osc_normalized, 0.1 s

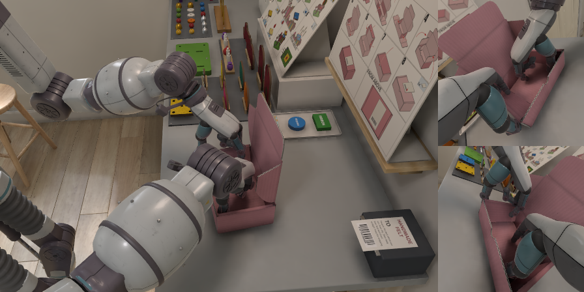R 617 -51 23, 0 0 -100, 58 81 0, 40, tips 22 17 153, 21 100 155, 9 54 93. L 596 82 52, 1 1 -100, -93 37 -1, 50, tips 20 -11 153, 22 -107 154, 8 -54 91. Base. Camera 554 -675 775, 3 74 -67, 100 -7 -2

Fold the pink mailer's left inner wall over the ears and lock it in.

[0.000, 0.000, 0.000, 0.000, 0.000, 0.000, 0.58, 0.000, 0.000, 0.000, 0.000, 0.000, 0.000, 0.000, 0.000, 0.000, 0.006, 0.011, -0.002, 0.009, 0.017, -0.106, 0.64, 0.002, -0.066, -0.013, 0.006, 0.064, -0.006, 0.000, 0.000, -0.013, 0.000, 0.000, 0.000]
